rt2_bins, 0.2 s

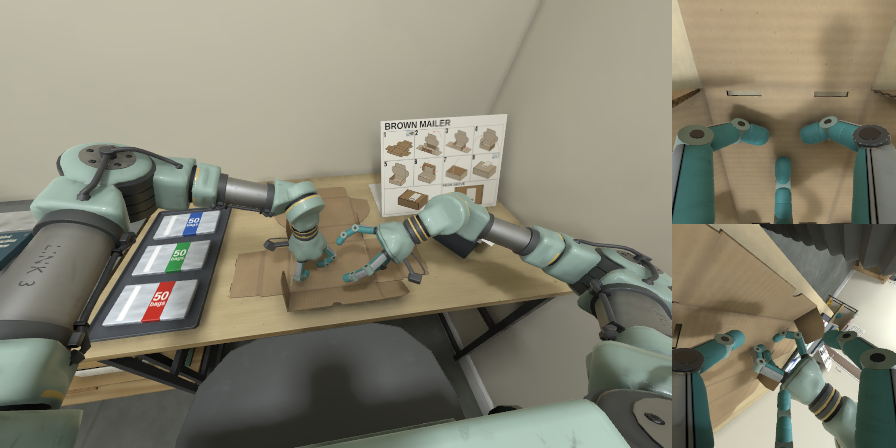R 402 -89 89, -1 82 -57, -1 57 82, 98, tips 0 -57 146, 49 28 146, -50 29 146. L 461 12 -1, 1 0 -100, 86 51 1, 36, tips 0 28 130, 22 -13 129, -21 -13 129. Base. Camera 104 -12 533, 69 -9 -72, -13 -99 0

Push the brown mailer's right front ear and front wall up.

0 114 121 142 128 128 127 79 128 125 128 130 129 128 126 129 128 128 128 128 128 128 128 179 128 128 128 128 128 128 128 128 128 128 128 128
